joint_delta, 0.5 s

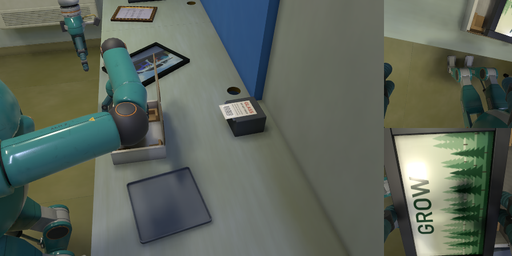R joints 111 18 -71 86 86 -94 102, 426 117 107, 0 -1 -100, 98 -20 0, 115, tips 0 -67 146, 12 65 147, -12 65 147. L joints -50 105 87 125 -64 84 -47, 339 326 219, 0 -17 -98, 1 -98 17, 126, tips 0 75 145, 12 -74 147, -12 -74 147. Torso joints 398. Base. Camera 360 -697 787, 25 68 -69, 94 -35 -1

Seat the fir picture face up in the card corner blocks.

R500487498475493509479485t500518503i500486502m500486502 L500500500500500499500500 B500500500
